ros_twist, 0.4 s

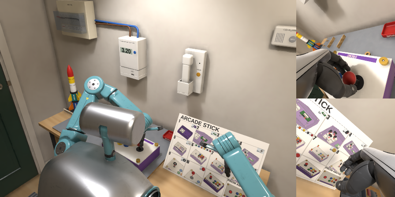R 443 -344 203, 1 0 -100, 96 -26 1, 25, tips 15 27 124, 24 67 126, 6 67 125. L 437 118 125, 0 1 -100, -53 -85 -1, 37, tips 15 -21 124, 24 -73 126, 6 -72 125. Base. Camera -229 -458 842, 70 54 -46, 61 -79 -1

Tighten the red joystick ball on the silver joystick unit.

right_twist: {linear: {x: 0.000, y: 0.000, z: 0.000}, angular: {x: 0.00, y: 0.00, z: 0.00}}
right_gripper: {position: 0.025}
right_thumb: {thumb_x: 0.000, thumb_y: 0.000, thumb_z: 0.000}
right_index: {index_x: 0.000, index_y: 0.000, index_z: 0.000}
right_middle: {middle_x: 0.000, middle_y: 0.000, middle_z: 0.000}
left_twist: {linear: {x: 0.000, y: 0.000, z: 0.000}, angular: {x: 0.00, y: 0.00, z: 0.00}}
left_gripper: {position: 0.026}
left_thumb: {thumb_x: 0.000, thumb_y: -0.017, thumb_z: 0.000}
left_index: {index_x: 0.000, index_y: 0.016, index_z: 0.000}
left_middle: {middle_x: 0.000, middle_y: 0.010, middle_z: 0.000}
cmd_vel: {linear: {x: 0.000, y: 0.000}, angular: {z: 0.000}}
